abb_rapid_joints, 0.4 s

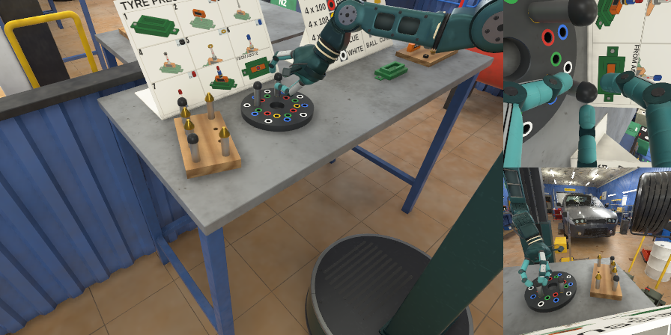R joints -23 -10 101 16 -66 35, 455 152 81, 83 11 -55, 53 -48 70, 34, tips 0 -26 153, 21 12 153, -23 13 153. Torso joints 845. Base. Camera -159 685 464, 61 -43 -66, -58 -81 -1
MoveAbsJ [-22.6,-9.6,100.9,16.1,-66.3,34.5], vmax, fine, tool0;
g_MoveTo 34.2;
Set_thumb [0.0,-26.0,152.9];
Set_index [20.9,12.0,152.6];
Set_middle [-22.6,13.1,153.2];
Set_torso [845.0];
Set_base [0.0,0.0,0.0];

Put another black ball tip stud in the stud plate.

MoveAbsJ [-23.0,-9.7,102.6,15.8,-67.7,35.4], vmax, fine, tool0;
g_MoveTo 38.7;
Set_thumb [0.0,-27.0,152.8];
Set_index [24.0,13.2,152.7];
Set_middle [-24.2,14.2,153.1];
